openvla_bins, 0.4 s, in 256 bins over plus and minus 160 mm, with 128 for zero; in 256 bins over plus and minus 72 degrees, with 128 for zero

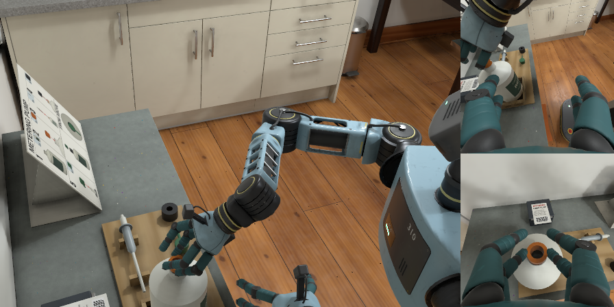R -116 212 1029, -76 58 29, -23 -65 72, 28, tips 19 -22 131, 19 22 131, -19 22 131, -19 -23 132. L 86 259 961, -27 -13 95, 96 -1 28, 112, tips 19 66 131, 19 -66 131, -19 -66 131, -19 66 131. Base. Camera 1092, 6 -75 -66

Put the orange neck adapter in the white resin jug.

131 131 132 126 123 134 64 128 128 128 128 128 128 128 128 128 128 128 128 128 128 128 128 128 128 255 128 128 128 128 128 128 128 128 128 128 128 128 128 128 128
